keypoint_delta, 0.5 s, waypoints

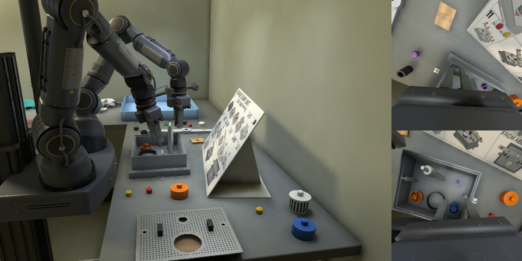R -131 327 948, 22 96 15, 52 1 -85, 40. L -67 331 1135, 0 100 0, 58 0 -82, 15. Base. Camera 451, 0 30 95, 100 -1 0

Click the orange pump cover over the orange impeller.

R581495384471510475456508467 L469553456494500515504501483 B500500500
